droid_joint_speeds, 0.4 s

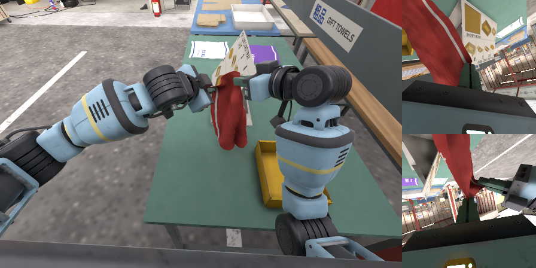R joints 52 -6 -6 115 25 -88 166, 578 -79 1128, 73 55 -41, -60 80 0, 3. L joints 81 23 -63 103 -150 63 4, 605 -1 1080, 75 -44 -50, 66 51 55, 2. Torso joints 477. Base. Camera 143 4 1396, 66 3 -75, 5 -100 0

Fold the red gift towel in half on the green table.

[0.07, 0.04, 0.09, -0.05, 0.38, -0.12, -0.19, 0.95, 0.32, -0.05, -0.07, 0.11, 0.18, 0.53, -0.17, 1.00, 0.000, 0.000, 0.000, 0.000]
